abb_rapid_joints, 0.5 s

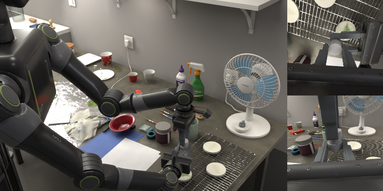R joints 31 -9 36 102 -54 60, 614 90 127, 42 91 -1, 91 -43 0, 30. L joints 44 -8 64 -2 -106 164, 614 90 165, 0 0 -100, -52 -86 0, 31. Torso joints 804. Camera 462 -904 945, 0 87 -50, 100 -3 -5
T_ROB_R: MoveAbsJ [31.3,-9.1,35.7,101.8,-54.0,60.3], vmax, fine, tool0;
T_ROB_R: g_MoveTo 30.3;
T_ROB_L: MoveAbsJ [44.3,-7.5,63.6,-1.8,-105.9,163.6], vmax, fine, tool0;
T_ROB_L: g_MoveTo 30.7;
Set_torso [803.7];

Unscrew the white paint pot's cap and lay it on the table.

T_ROB_R: MoveAbsJ [31.3,-9.1,35.6,101.8,-54.1,60.2], vmax, fine, tool0;
T_ROB_R: g_MoveTo 0.0;
T_ROB_L: MoveAbsJ [40.1,-2.7,73.3,1.1,-111.5,146.7], vmax, fine, tool0;
T_ROB_L: g_MoveTo 0.5;
